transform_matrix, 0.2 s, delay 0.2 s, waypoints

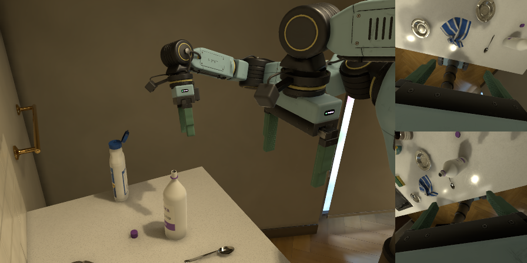R 436 -429 1199, 3 36 -93, -25 -90 -36, 110. L 420 -38 1311, 0 0 -100, 0 -100 0, 110. Camera 760 305 1588, -39 -81 -44, -90 44 0
right matrix: 0.969 -0.246 0.030 0.436 -0.240 -0.900 0.363 -0.429 -0.062 -0.359 -0.931 1.199; gripper: 0.110
left matrix: 1.000 0.001 0.001 0.420 0.001 -1.000 0.000 -0.038 0.001 0.000 -1.000 1.311; gripper: 0.110

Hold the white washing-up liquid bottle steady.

right matrix: 0.966 -0.257 -0.011 0.491 -0.253 -0.958 0.134 -0.373 -0.045 -0.127 -0.991 1.189
left matrix: 1.000 0.001 0.000 0.420 0.001 -1.000 0.000 -0.038 0.000 0.000 -1.000 1.310
